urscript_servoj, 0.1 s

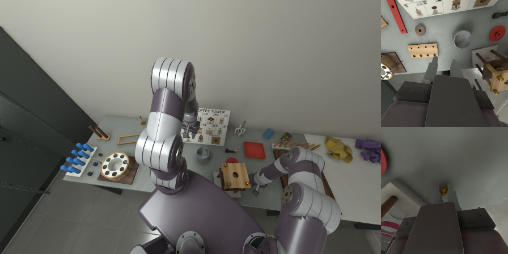R joints -6 72 21 86 6 0 -17, 406 -149 28, 0 0 -100, 30 -96 0, 17. L joints 24 0 40 116 0 24 -9, 313 299 317, 0 0 -100, 25 -97 0, 33. Torso joints 875. Base. Head 39 54. Camera 0 46 960, 45 36 -81, 63 -78 0
servoj([-0.1130, 1.2618, 0.3636, 1.5043, 0.1117, 0.0068, -0.2986]) # right
rq_move(209) # right
servoj([0.4126, 0.0083, 0.6972, 2.0186, -0.0011, 0.4106, -0.1594]) # left
rq_move(165) # left
set_torso([0.875])
set_base([0.000, 0.000, 0.0000])
set_head([0.6759, 0.9507])

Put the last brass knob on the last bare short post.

servoj([-0.1280, 1.1324, 0.3447, 1.6418, 0.0855, 0.0204, -0.2575]) # right
rq_move(254) # right
servoj([0.4132, 0.0076, 0.6976, 2.0195, -0.0006, 0.4097, -0.1605]) # left
set_base([0.000, 0.000, -0.0001])
set_head([0.6740, 0.9516])
